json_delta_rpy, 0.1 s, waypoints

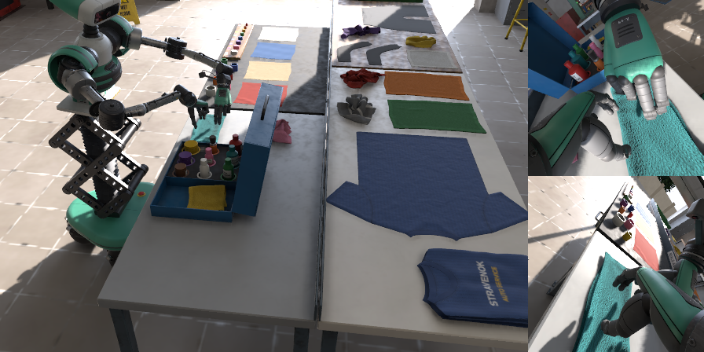R 503 -18 857, 14 1 -99, 13 99 2, 65, tips 15 7 124, 24 87 125, 7 87 125, -10 40 66, -22 39 60. L 582 28 857, -10 -3 -99, -19 98 -1, 66, tips 15 -6 124, 24 -87 125, 6 -87 126, -10 -40 66, -21 -39 60. Base. Camera 1128 -1975 2002, -13 80 -58, 99 16 0

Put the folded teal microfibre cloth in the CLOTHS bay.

{"right": {"position": {"x": -0.6, "y": 16.1, "z": -12.0}, "rotation": {"roll": 0.4, "pitch": -1.6, "yaw": 8.5}, "thumb": {"thumb_x": -0.2, "thumb_y": 0.1, "thumb_z": 0.0}, "index": {"index_x": -0.5, "index_y": -0.3, "index_z": -0.4}, "middle": {"middle_x": 0.1, "middle_y": 0.3, "middle_z": -0.4}, "ring": {"ring_x": 0.0, "ring_y": -0.1, "ring_z": 0.0}, "little": {"little_x": 0.4, "little_y": 0.1, "little_z": -0.5}}, "left": {"position": {"x": -0.7, "y": -20.4, "z": -10.0}, "rotation": {"roll": -0.9, "pitch": 0.4, "yaw": -8.0}, "thumb": {"thumb_x": 0.1, "thumb_y": -0.1, "thumb_z": 0.0}, "index": {"index_x": 0.0, "index_y": -0.1, "index_z": 0.0}, "middle": {"middle_x": 0.2, "middle_y": -0.5, "middle_z": -0.2}, "ring": {"ring_x": 0.0, "ring_y": 0.0, "ring_z": -0.3}, "little": {"little_x": 0.3, "little_y": 0.1, "little_z": 0.0}}, "base": {"forward": -0.1, "left": -0.2, "turn_left": 0.0}}
